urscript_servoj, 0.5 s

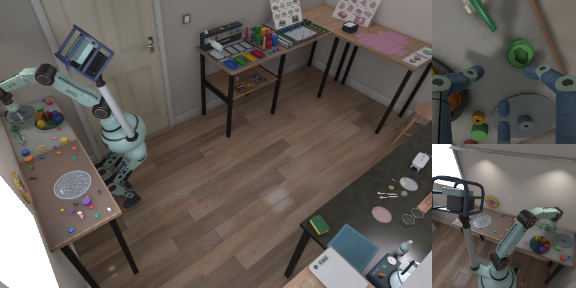R joints 35 27 78 9 63 26, 462 -318 61, 4 0 -100, 43 -90 2, 62, tips 0 -39 147, 34 20 147, -34 19 147. Torso joints 152. Base. Camera 294 1712 1411, -42 -56 -71, -80 59 1
servoj([0.6182, 0.4771, 1.3692, 0.1550, 1.1028, 0.4499])
rq_move(144)
set_thumb([0.000, -0.039, 0.147])
set_index([0.034, 0.020, 0.147])
set_middle([-0.034, 0.019, 0.147])
set_torso([0.152])
set_base([0.000, 0.000, 0.0000])

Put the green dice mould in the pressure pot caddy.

servoj([0.5751, 0.5166, 1.3153, 0.1837, 1.0618, 0.4054])
rq_move(143)
set_middle([-0.035, 0.019, 0.147])
set_base([0.000, 0.000, -0.0001])
